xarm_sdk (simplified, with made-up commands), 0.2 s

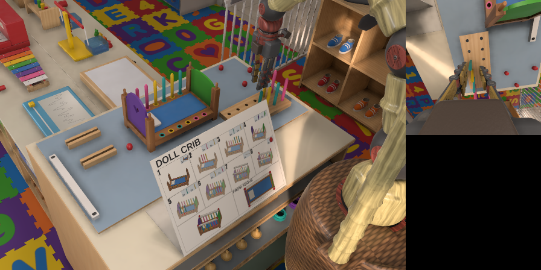R 611 -98 183, 1 0 -100, 100 -1 1, 30. Base. Camera -225 736 1037, 58 -42 -70, -55 -84 5
arm.set_servo_cartesian([610.6, -97.6, 182.5, 179.3, -0.1, 89.3])
arm.set_gripper_position(195)
base.move(0.0, 0.0, 0.0)

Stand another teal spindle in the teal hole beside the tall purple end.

arm.set_servo_cartesian([602.1, -106.5, 160.7, 179.8, 0.1, 94.3])
base.move(0.0, -0.2, 0.0)
